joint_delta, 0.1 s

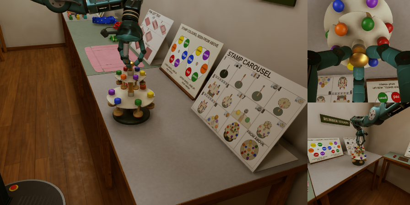R joints -10 60 38 -39 -112 -76, 631 36 1096, 0 1 -100, 24 97 1, 26, tips 0 -21 151, 19 11 151, -18 10 152. Torso joints 828. Base. Camera 684 -902 1451, 4 87 -49, 100 -3 2

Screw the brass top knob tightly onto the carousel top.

R495451606479534364501t500499500i501500500m499500500 B500500500
